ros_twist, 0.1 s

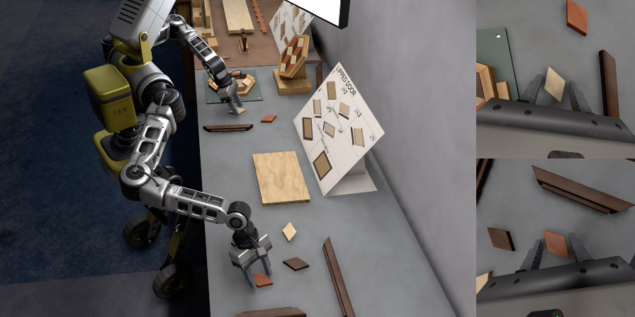R 35 -747 865, 6 -44 -89, -99 -15 0, 51. L 423 -52 864, 28 -31 -91, -75 -66 0, 51. Base. Camera -359 -1220 1897, 41 60 -69, 83 -56 0

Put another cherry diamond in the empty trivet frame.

right_twist: {linear: {x: 0.000, y: 0.000, z: 0.000}, angular: {x: 0.00, y: 0.00, z: 0.00}}
right_gripper: {position: 0.034}
left_twist: {linear: {x: 0.000, y: 0.000, z: 0.000}, angular: {x: 0.00, y: 0.00, z: 0.00}}
left_gripper: {position: 0.034}
cmd_vel: {linear: {x: 0.000, y: 0.000}, angular: {z: 0.00}}
